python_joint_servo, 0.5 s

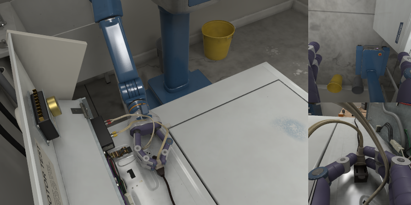R joints 127 43 86 -35 40 80, 741 -507 30, 98 -13 -18, -11 -99 12, 10, tips 0 -12 144, 12 13 145, -12 16 147. L joints 133 0 38 0 -94 90, 661 229 200, 1 0 -100, 0 -100 0, 126, tips 0 75 145, 12 -74 147, -12 -74 147. Torso joints 641. Camera 1080 -624 628, -64 24 -73, 43 90 -9
right.servo_j([2.216, 0.742, 1.495, -0.603, 0.703, 1.401])
right.gripper.move(0.010)
right.move_thumb(0.000, -0.012, 0.144)
right.move_index(0.012, 0.013, 0.145)
right.move_middle(-0.012, 0.016, 0.147)
left.servo_j([2.324, -0.001, 0.659, -0.003, -1.641, 1.572])
left.gripper.move(0.126)
left.move_thumb(0.000, 0.075, 0.145)
left.move_index(0.012, -0.074, 0.147)
left.move_middle(-0.012, -0.074, 0.147)
torso.move(0.641)

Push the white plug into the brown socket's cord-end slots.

right.servo_j([2.230, 0.751, 1.509, -0.606, 0.680, 1.395])
right.gripper.move(0.000)
right.move_thumb(0.000, 0.022, 0.121)
right.move_index(0.012, -0.016, 0.130)
right.move_middle(-0.012, -0.016, 0.130)
left.servo_j([2.307, -0.004, 0.628, -0.003, -1.658, 1.574])
torso.move(0.640)
